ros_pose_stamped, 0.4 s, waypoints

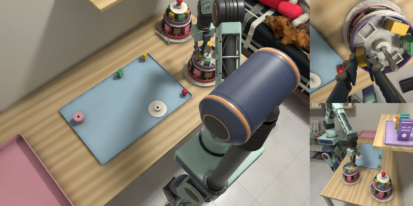R 422 -321 167, -11 5 -99, -34 -94 -1, 20. Base. Camera -136 499 1374, 36 -34 -87, -66 -75 2
pose: {position: {x: 0.4219, y: -0.3209, z: 0.1668}, orientation: {x: -0.983, y: 0.171, z: 0.057, w: 0.015}}
gripper: {position: 0.0201}
base: {forward: 0.0000, left: 0.0000, turn_left: 0.000}

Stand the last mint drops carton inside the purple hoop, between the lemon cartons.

pose: {position: {x: 0.4218, y: -0.3208, z: 0.1718}, orientation: {x: -0.983, y: 0.171, z: 0.057, w: 0.015}}
gripper: {position: 0.0269}
